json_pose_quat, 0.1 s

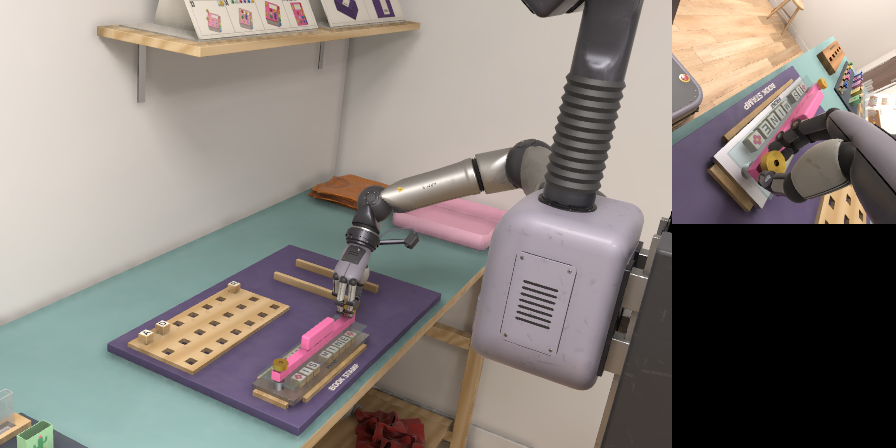R 426 -242 84, 0 0 -100, -6 100 0, 19, tips 12 23 105, 20 54 106, 5 55 105, -8 36 47. Base. Camera -90 898 726, 41 -84 -36, -87 -48 11
{"arm": {"position": [0.426, -0.242, 0.084], "rotation": [0.002, 0.030, -1.000, 0.002], "gripper": 0.019, "thumb": [0.012, 0.023, 0.105], "index": [0.020, 0.054, 0.106], "middle": [0.005, 0.055, 0.105], "ring": [-0.008, 0.036, 0.047]}, "base": [0.000, 0.000, 0.000]}

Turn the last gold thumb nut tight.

{"arm": {"position": [0.426, -0.241, 0.085], "rotation": [0.002, 0.091, -0.996, 0.000], "gripper": 0.023, "thumb": [0.013, 0.021, 0.105], "index": [0.020, 0.057, 0.106], "middle": [0.005, 0.058, 0.105], "ring": [-0.008, 0.035, 0.047]}}
